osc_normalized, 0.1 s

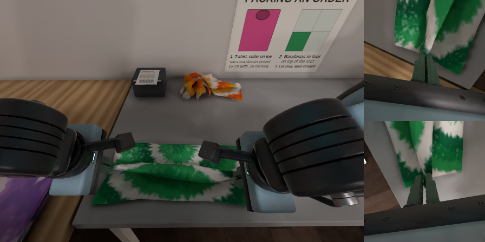R 412 -120 51, 37 1 -93, 93 1 37, 7. L 446 168 43, 43 -1 -90, -90 0 -43, 2. Base. Head 0 42. Camera 243 0 362, 74 0 -67, 0 -100 0

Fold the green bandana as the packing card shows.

[-0.016, 0.005, -0.039, 0.000, -0.011, 0.000, 0.91, -0.010, 0.000, -0.026, 0.001, -0.009, 0.000, 0.95, 0.000, 0.000, 0.000, 0.000, 0.000]
